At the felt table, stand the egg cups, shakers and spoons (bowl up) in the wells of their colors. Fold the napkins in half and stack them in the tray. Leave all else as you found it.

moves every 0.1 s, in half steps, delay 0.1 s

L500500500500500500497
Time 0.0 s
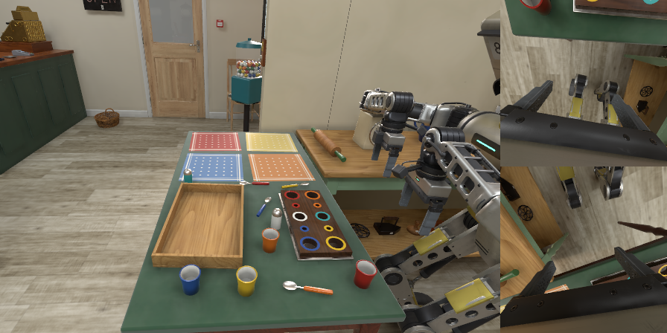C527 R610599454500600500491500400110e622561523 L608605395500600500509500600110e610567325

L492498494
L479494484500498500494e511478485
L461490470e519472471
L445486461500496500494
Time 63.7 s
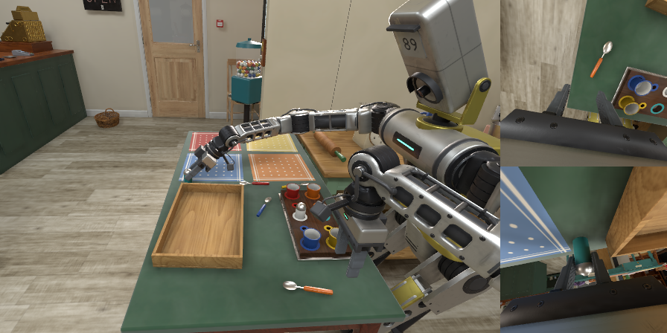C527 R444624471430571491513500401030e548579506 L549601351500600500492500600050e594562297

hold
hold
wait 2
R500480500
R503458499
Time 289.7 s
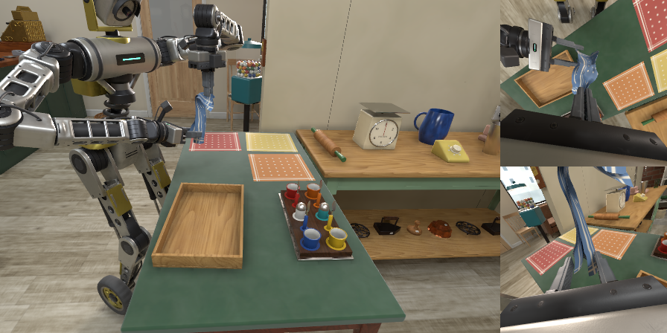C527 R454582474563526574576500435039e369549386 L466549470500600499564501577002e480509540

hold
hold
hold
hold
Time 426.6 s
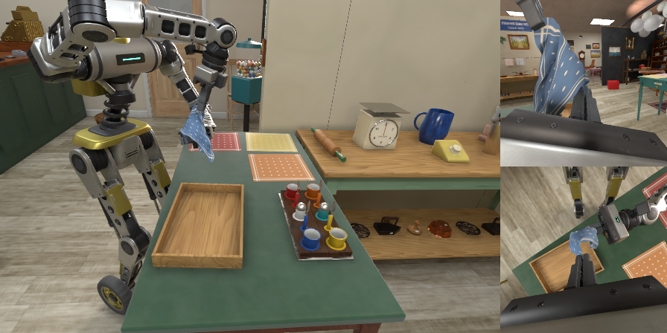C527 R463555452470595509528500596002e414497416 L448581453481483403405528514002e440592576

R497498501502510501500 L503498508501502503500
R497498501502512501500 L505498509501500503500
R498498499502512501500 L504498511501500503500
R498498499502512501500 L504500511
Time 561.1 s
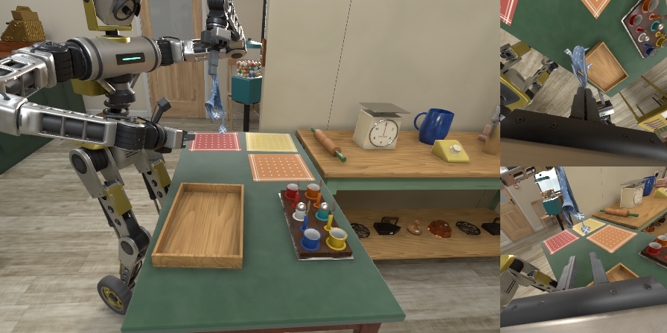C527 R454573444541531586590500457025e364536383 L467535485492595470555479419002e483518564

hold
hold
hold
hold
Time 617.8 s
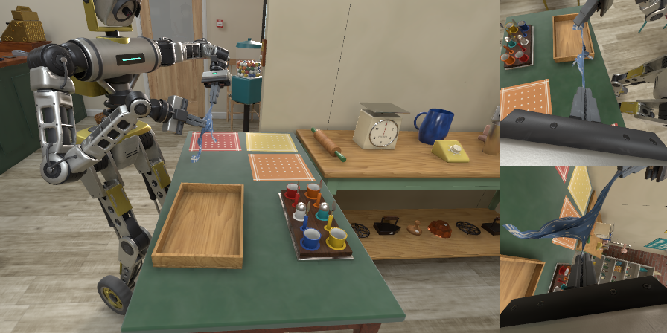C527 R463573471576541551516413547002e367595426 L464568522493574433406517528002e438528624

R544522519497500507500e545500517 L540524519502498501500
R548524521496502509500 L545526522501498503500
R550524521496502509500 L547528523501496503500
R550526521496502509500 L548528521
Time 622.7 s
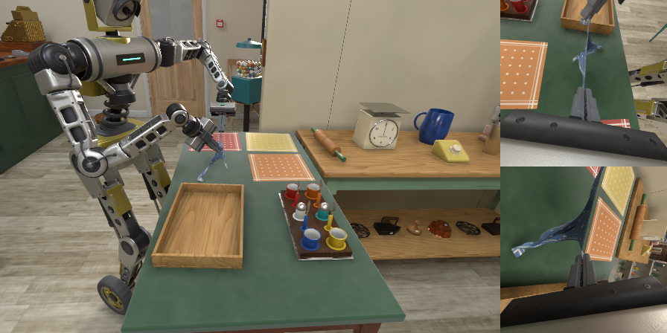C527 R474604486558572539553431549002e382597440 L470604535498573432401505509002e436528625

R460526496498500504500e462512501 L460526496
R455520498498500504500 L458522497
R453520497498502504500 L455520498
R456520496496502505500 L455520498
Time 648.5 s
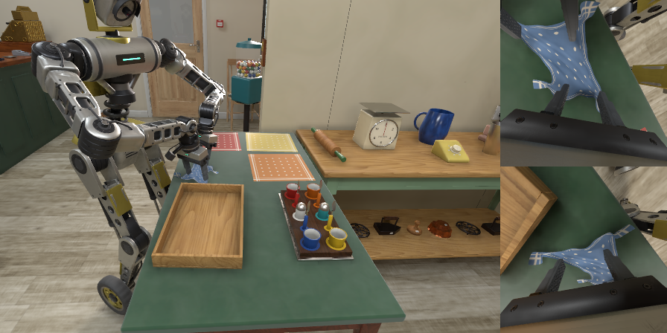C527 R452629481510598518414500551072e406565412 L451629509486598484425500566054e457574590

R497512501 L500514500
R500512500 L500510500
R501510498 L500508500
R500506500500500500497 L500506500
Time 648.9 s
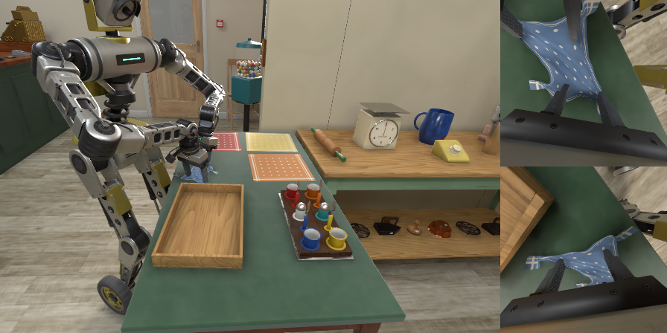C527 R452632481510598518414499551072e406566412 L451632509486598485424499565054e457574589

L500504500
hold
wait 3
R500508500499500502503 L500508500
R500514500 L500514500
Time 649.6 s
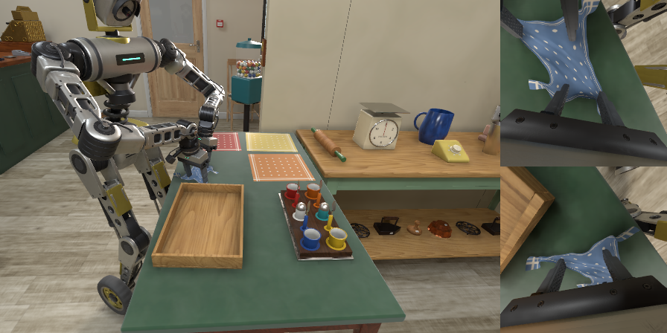C527 R452632481511598518414500551069e406566413 L451632509487598485424500565053e456574589

R498520499 L500520500
R498526499502500501497 L500524500
R498530499 L500526500
R498532499
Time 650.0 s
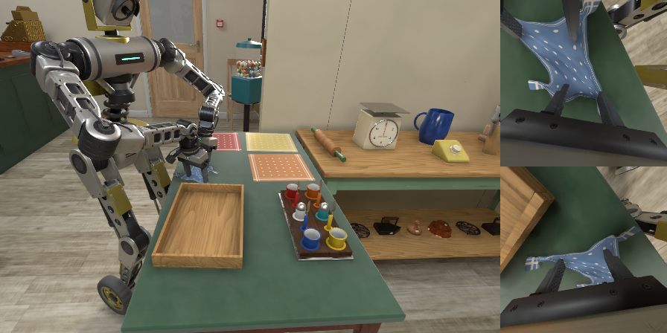C527 R452632481511598518414500551070e406566413 L451632509487598485424500565054e456574589

R498530499
R498524499 L504528502499498502500
R500522500499498502503 L508528501499496502503
R501526503 L512526503500494500500
R501528503499496502500 L515526505500494500505
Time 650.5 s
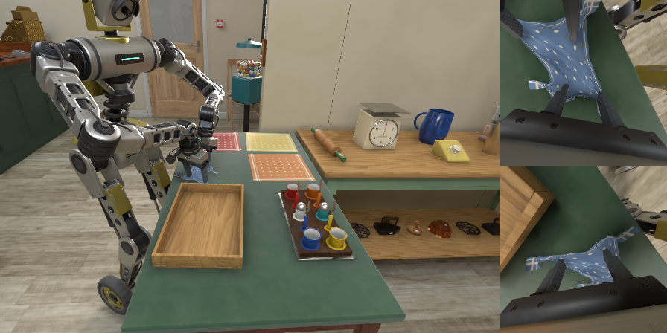C527 R452632481511598518414500550072e406566413 L451632509486598484424500565053e456574589

R501530503 L517526507500492500500
R501532503499498502500 L519526511503492499500
R503532503501498503500 L521528511503492499500
R503532503502496501503 L523530512503492499504
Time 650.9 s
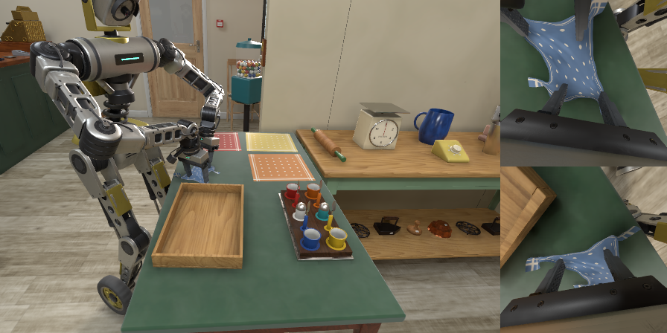C527 R453632481510598518412500548073e407566413 L453632508487598483421500562058e456574590

R503532503502496501500 L524530515503492499500
R501532503501496503500 L523530517503492499503
R503532503499496502500 L524532515503492499500
R502532505499496502500 L523532517503490497500
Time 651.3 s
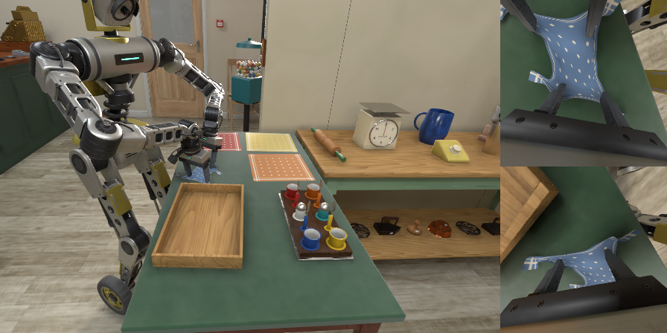C527 R453632482510598519411500546076e407566414 L455632509487597482418500557065e456573591

R504532506501496503500 L523532517505490498500
R505532504502496501503 L524530515505492498504
R503532503502496501500 L526530516503492497500
R501532503 L523532517503492497503
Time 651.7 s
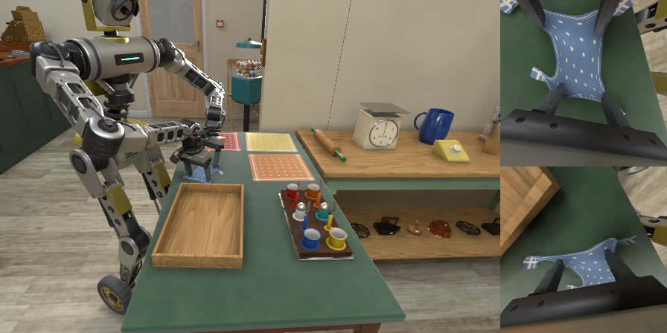C527 R454632483509598519410500543078e408566415 L458632510488597481415500553068e456573592

R503532503499496502500 L523532517505492498500
L523532517505492498500
R503532503501496503500 L523532517503492499500
R503532503502498501503 L521532516503492499504
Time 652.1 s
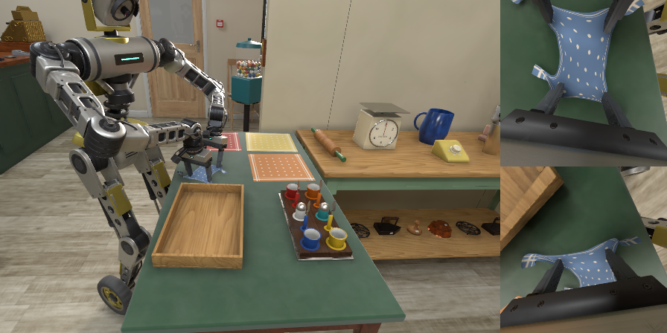C527 R454632483508598519409500541079e409565415 L461632511489598481413500548071e456572592

R503532503502498501500 L520532515505492498500
R501534503501498503500 L518532514505494498500
R501534503499498502500 L518532514505494498500
R501534503499498502500 L518532514
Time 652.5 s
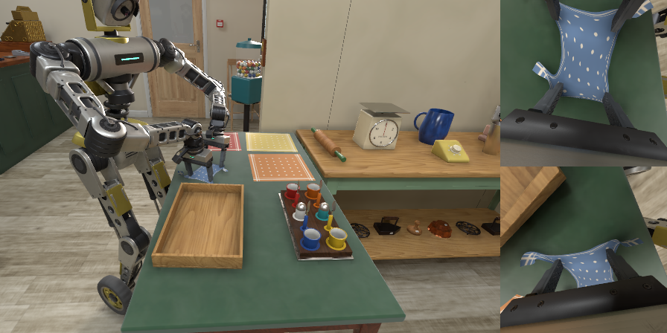C527 R455632483508598520408500539081e409565416 L463632511490597480411500545075e456572593

hold
R499532502 L511530514503498499500
hold
hold
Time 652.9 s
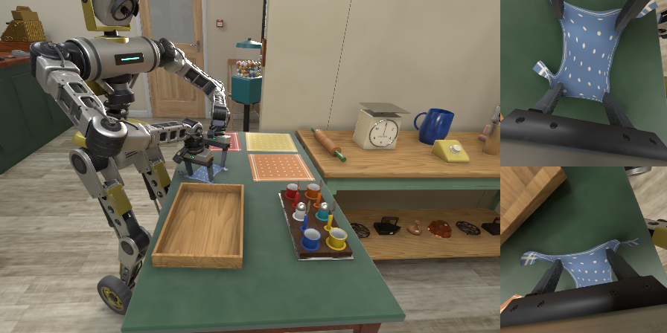C527 R455632484508598519408500538081e409565416 L464632512490597480410500543075e456571593

hold
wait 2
R499534502501500503504 L508530512505498498507
R498534499501498503500 L510532513
R495534496499498502505 L511532516505496498515
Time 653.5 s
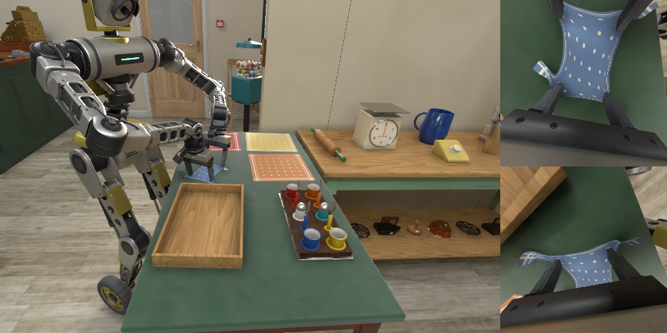C527 R455632484508598519408500538084e409565416 L465632512491598480409500542081e456571594

R494534493499496502500 L507532518503494499500
R492534488499496502505 L504532521504492500508
R491536485499496502500 L505532524505492498500
R490536483497496503504 L505532524505494498506
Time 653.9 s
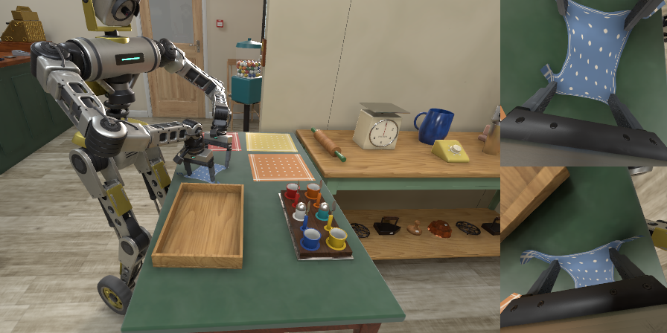C527 R455632484508597521407500536092e409565415 L466632513491597479408500538096e456571594

R489536480497496503500 L505534524505494498500
R490538478496496505500 L502532520503496497500
R491538481494498504500 L502532520
R491538481
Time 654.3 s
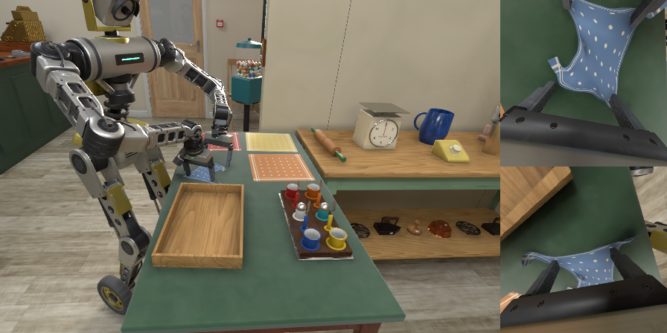C527 R455632483508597523406500533095e408565414 L466632514491597478406499535102e456570596

hold
hold
hold
L503534519
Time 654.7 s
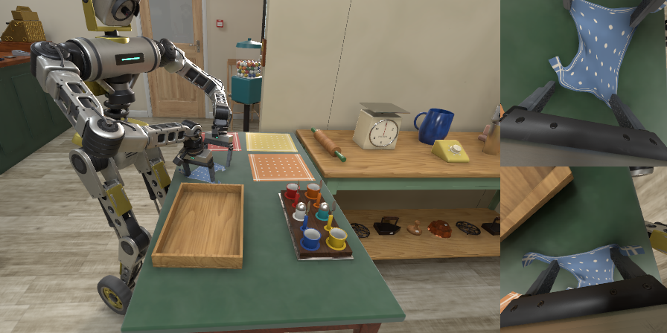C527 R455632483508597523406500533095e408565414 L466632514491597478406499535102e455570596

L503530519
L503522519
L501512518509502495496
L498500514509504495500
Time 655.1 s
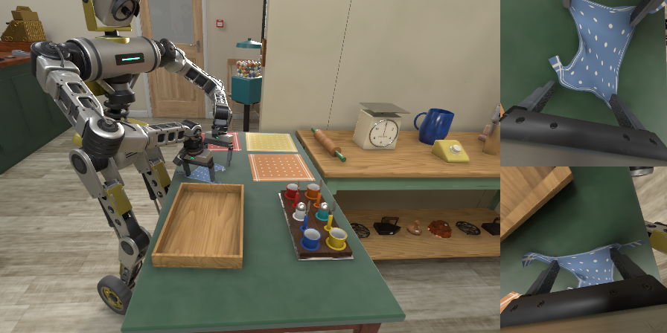C527 R455632483508597523406500533095e408565414 L466632515491597479406499535102e455570596

L493494506509510493490
R492540483 L490494498512516492500
R492538483 L487498494512520492489
L488500493512520492500
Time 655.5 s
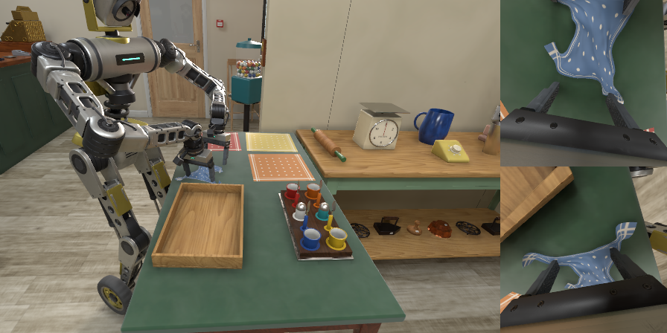C527 R455632483508597522406500533095e408565414 L464631516494599487410500543077e456570595

L488502493514520493490
L486502492514520493500
L489504495513520495500
L496508498511516494500
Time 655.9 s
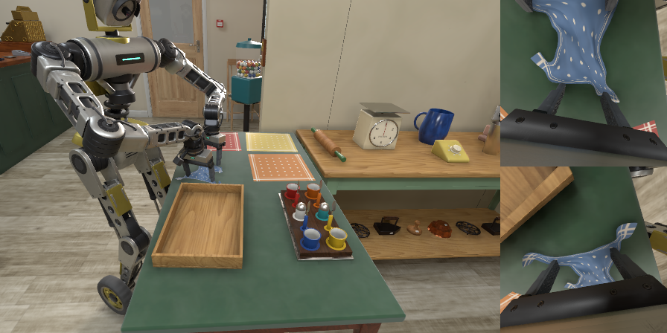C527 R455632483508597522406500533095e408565414 L461631515498600497417501556067e458573589

L500510500509512495500
L502510501506510496500
L502508501503506499497
L503506499502502501500
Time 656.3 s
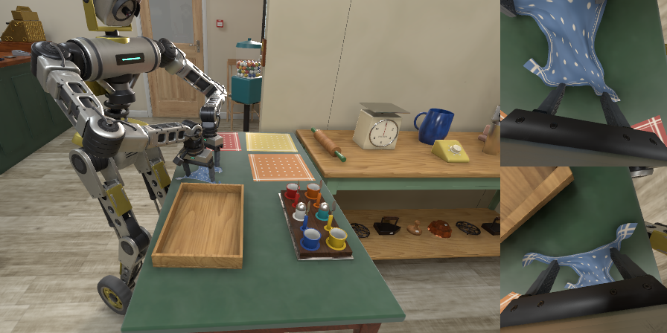C527 R455632483508597522406500533095e408565414 L461633515502600503423500563067e459574586

hold
L500504500
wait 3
R492532483 L501500498
R492526483 L501498498
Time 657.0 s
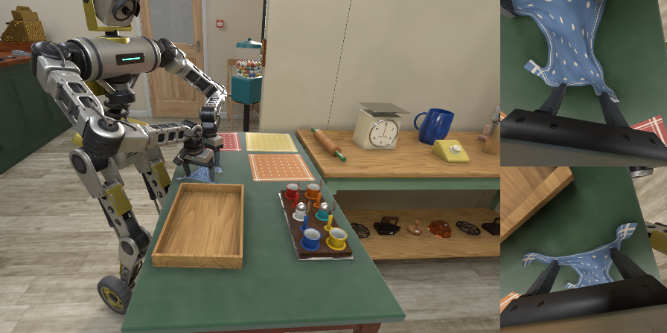C527 R455632483508597522406500533095e408565414 L461633515502600503423500564064e459574585

R493516486 L501492498
R492506488 L503486499
R494494493 L502484501
R499482497 L500486500
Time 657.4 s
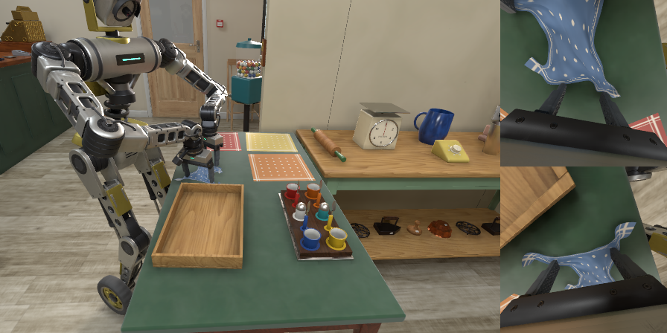C527 R454632481507598520406500533096e408565413 L461631515502600503423499564064e460574585

R502476501 L500488500
R500480500 L500490500
R500490500 L500494500
hold
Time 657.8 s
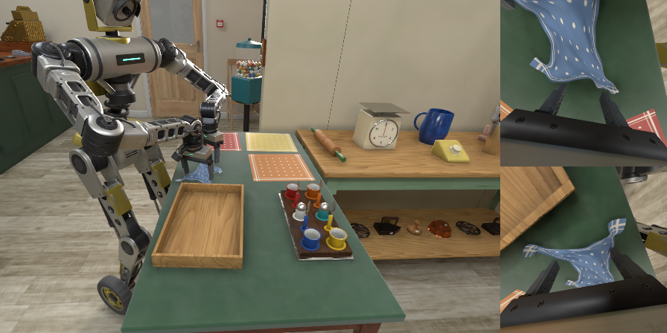C527 R454628481507598520406500533096e408563413 L461628515501600503423499564064e461573585

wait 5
L500502500
hold
L500502500
hold
R500500500500500500496
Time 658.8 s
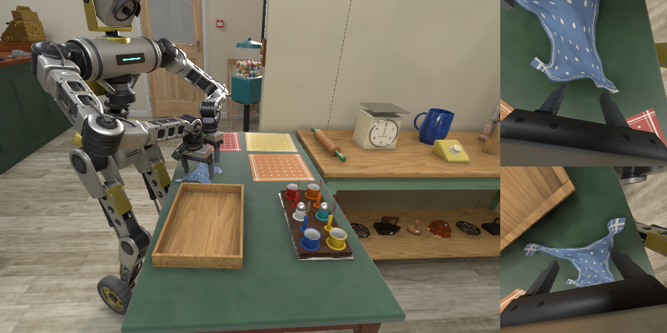C527 R454628481506598520406499533096e408563413 L461628515501600503423499564064e461573585

R499500497495500502500 L500502496
R499500497490502502491 L498502490498498499500
R498502495485504504500 L496500483497496501500
R497502492482504507494 L494500480497496501500
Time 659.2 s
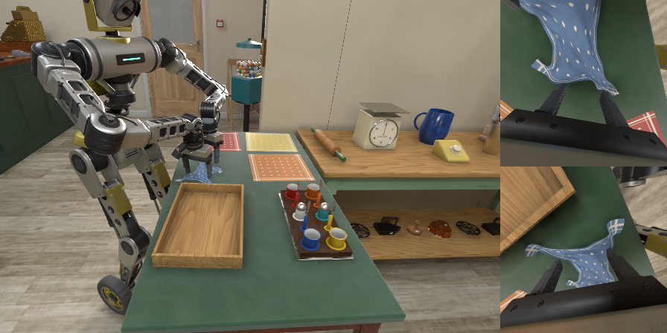C527 R454628481505599515406500534083e409562414 L460628513502600502422500563064e461573585

R499502493482504507500 L496502479497496501500
R497504497484502506500 L495506481497496501500
R497510497488502503500 L497510486497496501500
R499512497492502503500 L498512490
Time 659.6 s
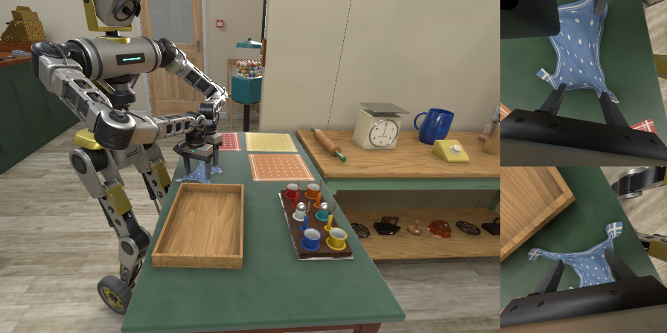C527 R453628479501600503407500536077e414561418 L459629509501600501420500561064e461575581

R498508499 L498508495
hold
R500502500
hold
hold
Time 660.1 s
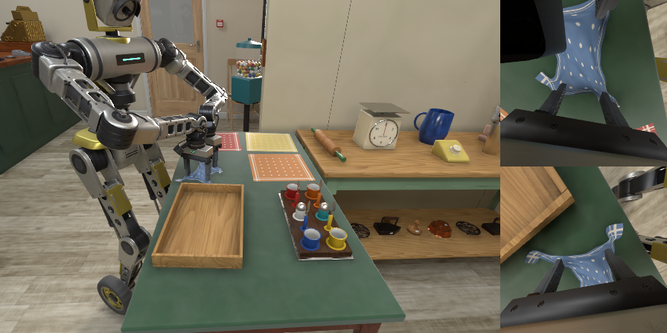C527 R453630479500600500407500537077e414561420 L459630508500600500420500560064e460576580

R500500500
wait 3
R500502500 L502502501
R500506500 L502504501
R500510500499500497500 L500508500500498500500
R500512500 L500512500
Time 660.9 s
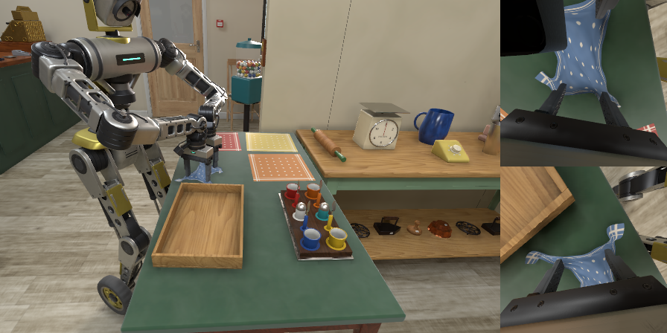C527 R453631479500600500407500537077e414562420 L459630508500600500420500560064e460576580

R498510499 L500512500
R501510498 L500510500
R501508498 L500506500
L500504500500500500497
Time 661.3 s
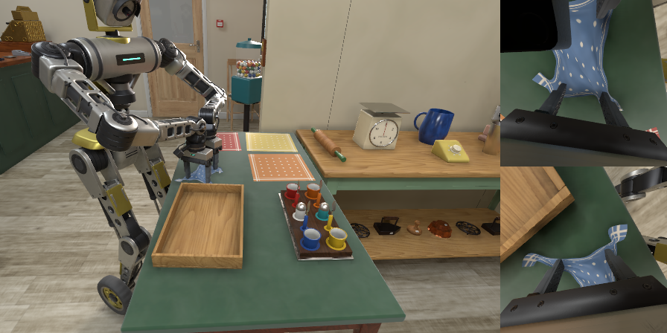C527 R453633479501600500407501537077e414563420 L459633508500600500420500559064e460577580

R500504500 L500504500
hold
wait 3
R500508500 L500506500
R500512500 L500510500
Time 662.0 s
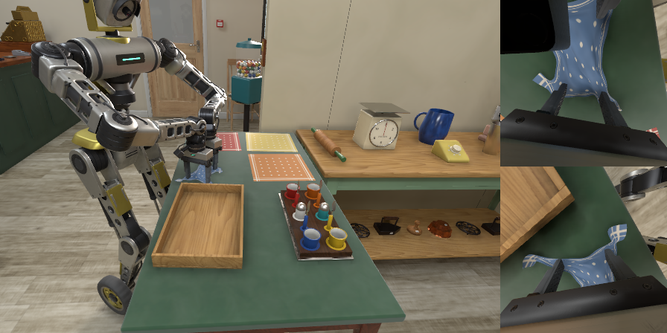C527 R453633479500600500407500537077e414563420 L459633508500600500420500559061e460577580

R500516500 L500514500
L500516500
R500518500
hold
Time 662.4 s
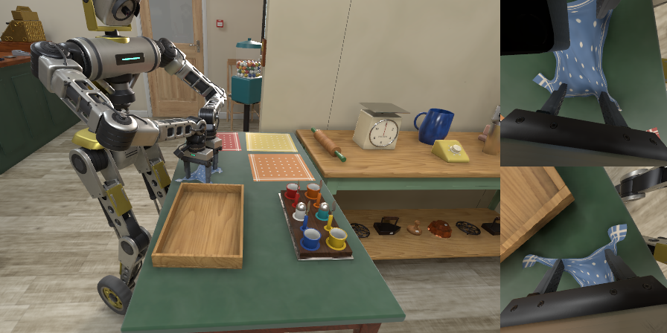C527 R453633479500600500407500537077e414563420 L459633508500600500420500559061e459577580

R498518499 L502516501500498500505
R498518499500498500500 L503516503500494500500
R497518497500498500504 L504516506500490500508
R495518496 L505516509500488500500
R493518495498496499503 L506516511500486500505
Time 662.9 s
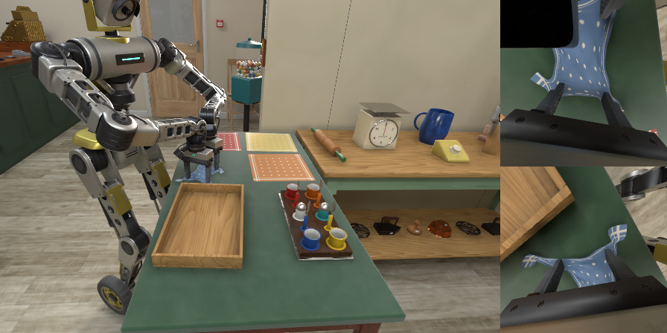C527 R453633479500600500407500536080e414563420 L460633508500600500418500557070e459577580

R492518492 L508518512500486500500
R491520492498496499503 L507518514501486498506
R491520490498496499500 L507518514503484499500
R491520490497496501503 L506518516503486499505
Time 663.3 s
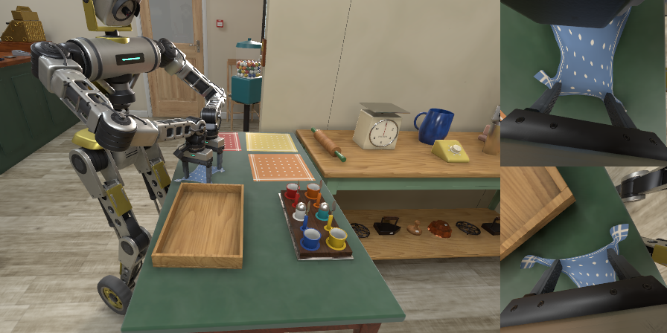C527 R453633479501600501406500535085e413563419 L461633509500600499413500548080e459577582

R491520490497496501500 L506518516501486498500
R491522490 L507518514503488499504
R490522487497498501500 L507518514503490499500
L505518513503492499500
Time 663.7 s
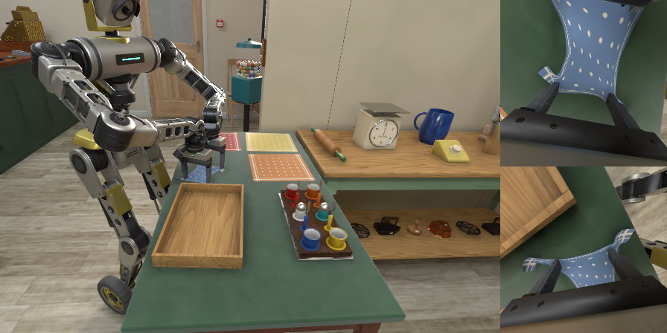C527 R452633478501600501405500532087e413563419 L462633510499600499408500540088e458577583

R493522491496498500500
R493522491496498500503 L504518511503498499500
R493522491497500501503
hold
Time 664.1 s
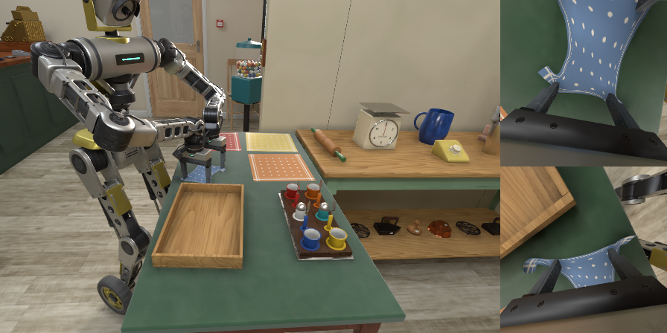C527 R452633478500600501405500531089e413563418 L462633511500600499407500536089e458577583

R495522491
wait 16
L504520511
hold
hold
hold
hold
hold
hold
hold
hold
hold
hold
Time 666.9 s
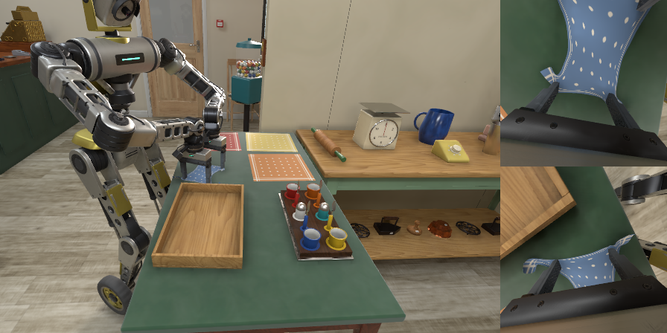C527 R451633478500600501405500532089e413563418 L462633511499600499407500536089e458577584

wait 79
R495528491 L504524511
R495532491 L504530511
R495536491 L504534511
R495538491 L504536511
R495540491
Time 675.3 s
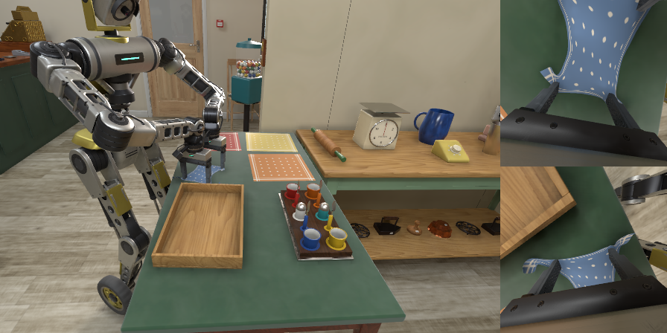C527 R452633478500600501405500532089e413563419 L462633511500600499407500536089e458577583

hold
L504538511
hold
R494540489 L502536510
R492540488498498499504 L502536510503498499504
R491540485 L500536509503496499500
R487540484496498500503 L498536510503496499503
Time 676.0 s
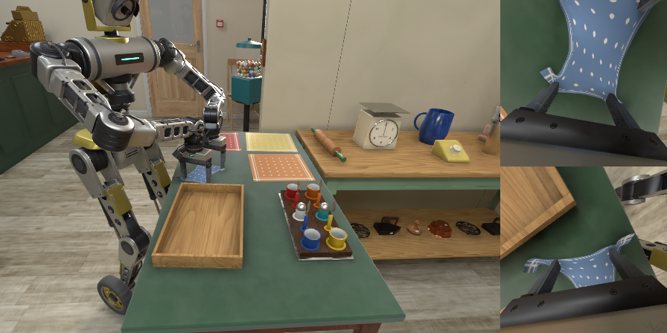C527 R452633478501600501405500531092e413563418 L463633511500600499407500536092e458577583

R486540483496496500500 L496536509501496498500
R485540480496496500503 L494536508501494498504
R484542478 L492538508
R484542478496498500504 L491538507501494498505
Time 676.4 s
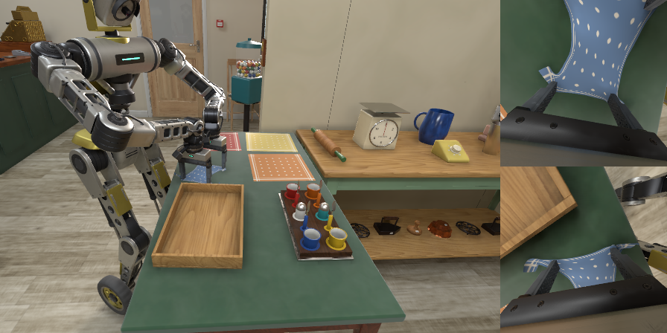C527 R451633477501600502404500529096e412563417 L463633511500600499406500533096e458577583

R483542475
R483542475496496500503 L489538506500494500504
R483542475 L489538506501492498500
R483542475493496501503 L489538506503494499503
